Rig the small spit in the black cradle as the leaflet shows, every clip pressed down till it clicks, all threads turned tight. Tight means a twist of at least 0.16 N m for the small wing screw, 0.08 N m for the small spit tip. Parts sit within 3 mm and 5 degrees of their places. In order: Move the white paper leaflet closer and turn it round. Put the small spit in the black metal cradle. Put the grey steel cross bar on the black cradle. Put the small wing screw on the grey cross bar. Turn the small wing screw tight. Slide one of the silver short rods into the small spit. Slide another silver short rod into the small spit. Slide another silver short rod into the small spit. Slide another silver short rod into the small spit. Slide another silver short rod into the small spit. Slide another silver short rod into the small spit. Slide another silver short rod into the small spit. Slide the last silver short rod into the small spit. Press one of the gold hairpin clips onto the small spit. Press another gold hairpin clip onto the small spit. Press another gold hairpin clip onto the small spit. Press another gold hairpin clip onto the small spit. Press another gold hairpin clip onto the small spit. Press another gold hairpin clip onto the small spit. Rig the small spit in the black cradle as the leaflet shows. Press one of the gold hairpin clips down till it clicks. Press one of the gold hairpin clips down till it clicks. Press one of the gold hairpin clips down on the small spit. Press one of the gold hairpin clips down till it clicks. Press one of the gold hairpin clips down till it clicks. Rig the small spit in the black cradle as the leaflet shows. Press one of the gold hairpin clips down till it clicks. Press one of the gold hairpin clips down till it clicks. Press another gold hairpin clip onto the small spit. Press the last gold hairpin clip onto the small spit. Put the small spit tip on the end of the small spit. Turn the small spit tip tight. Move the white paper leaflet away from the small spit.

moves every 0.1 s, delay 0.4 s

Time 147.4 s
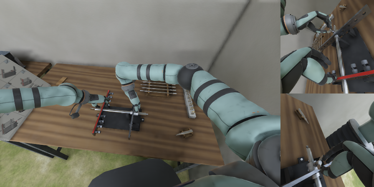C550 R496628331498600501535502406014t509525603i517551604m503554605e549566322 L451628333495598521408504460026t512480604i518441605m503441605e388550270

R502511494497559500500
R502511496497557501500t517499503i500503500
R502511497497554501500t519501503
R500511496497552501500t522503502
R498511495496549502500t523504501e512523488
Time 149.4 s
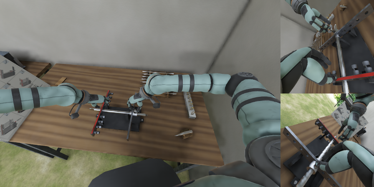C550 R496627329502600500400502493011t526530603i518554605m503554605e587568314 L450628332495598520408504460026t512480604i518441605m503441605e387550269

R500499500501443500500
R500498500501442500500
R500498501501442499500
R500499501501442499500e456487501
R500499501501443499500
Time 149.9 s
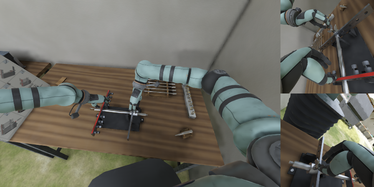C550 R496626329499600500461500408015t514526604i518554605m503554605e567570320 L451628332495598520408504460026t512480604i518441605m503441605e387550269

R500499501502443499500e473489498
R500503501502453499500e481491498
R500507500501468499500e488496498
R500506499500482500500e493500499
hold
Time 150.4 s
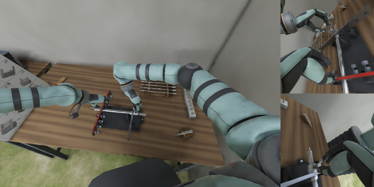C550 R496626330499600499565500424017t513524605i518554605m503554605e544565321 L451628332495598521408504460026t512480604i518441605m503441605e387549269

hold
R502508499500511500500m500501501
R503511499500523500500
R504512498500538499500t499498501m501502501
R505512498500552499500t500497501
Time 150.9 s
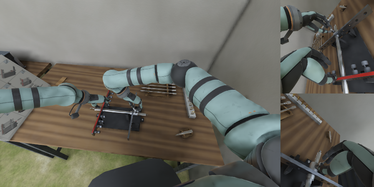C550 R495628331499600500595500469015t514525604i518554605m503553605e539562322 L451628333495598521408504460026t512480604i518441605m503441605e387550270

R505512498499558499500m500501500
R505512497498559499500i499501500m500499500
R504512496498559499500t502497502
R502512495498560499500
R501512495497560500500e547509496
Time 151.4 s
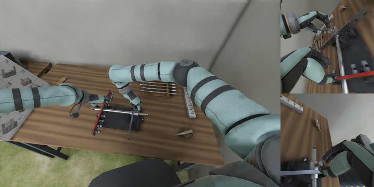C550 R496628332499600502565502424015t511526603i518553605m504555606e543562323 L451628333495598521408504460026t512480604i518441605m503441605e388550271

R500512495497559500500t503498502e546505493
R499512496497559500500i500503501e543502491
R498512497497558501500t504501502e537497491
R498512498497550502500i500505501e526493493
R498512499497542502500t504503501i500505501e511485498
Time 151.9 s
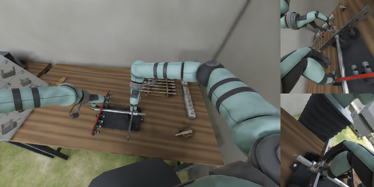C550 R496628331499600503461503408017t511523604i518552605m504554606e565563323 L450628333495598521408504460026t512480604i518441605m503441605e387550270

R499513499497538502500t505504501e502482501
R499513497497536502500t505505500e507504497
R498513497497535502500i500503501e516537490
R497511498498536503500t507507500i500500501e516550487
R498511499499542503500t509509500i500499500m500502500e507550488
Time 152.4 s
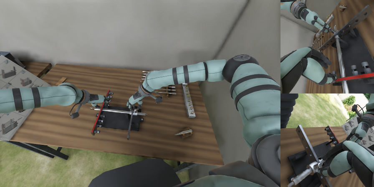C550 R495628331502600503402502482020t511521605i518553605m504554606e580554321 L450628333495598521408504460026t512480604i518441605m503441605e387550271

R498511500500551503500t510509499i500498499
R497509500501544503500t511510499
R496505500501522503500t511509499m499501500
R498503500500494503500t511509498
R500500498499465502500t510509498m500499500
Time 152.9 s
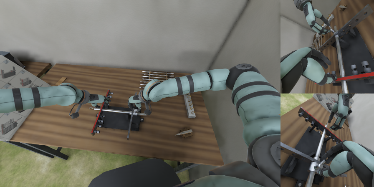C550 R495629330503600500413502549022t508520606i518556606m504554605e585564318 L450628333495598521408504460026t512480604i518441605m503441605e386550270

R501497497499451501500
R500495497500452502500t506509497
R499494498500456502500t503508497
R498494498500458501500t501507498e493492504
R499495500500458501500t499505498e490513502
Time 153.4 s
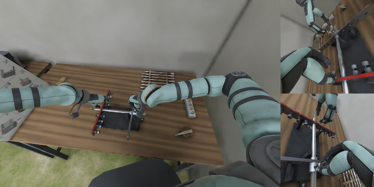C550 R495628330502600500421502561019t515523605i518554605m502555605e585567316 L450628333495598521408504460026t512480604i518441605m503441605e387550270

R501497500499454501500t495497501
R502498500499448501500t494494501
R501499500500444501500t495493502
R501499500500443501500
R500498500500442500500
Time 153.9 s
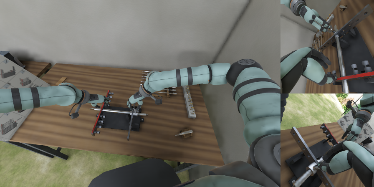C550 R496627329502600501402502479010t519532603i518554605m503554605e585559318 L451628333495598521408504460026t512480604i518441605m503441605e387550270

R500498500501442499500t499499500e446495506
R500498501501442499500
R500499501501442499500
R500500501502443499500e461493498
R500500502502443499500
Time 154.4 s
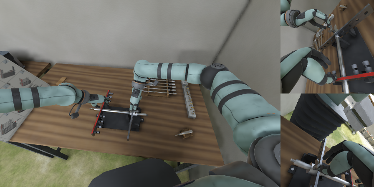C550 R496626329499600500471499404017t514525605i518554605m503554605e564565322 L451628332495598520408504460026t512480604i518441605m503441605e387550269

R500501501501447499500
R500504500501460499500
R501508500501478500500
R502509500501500500500
R503511499501520499500
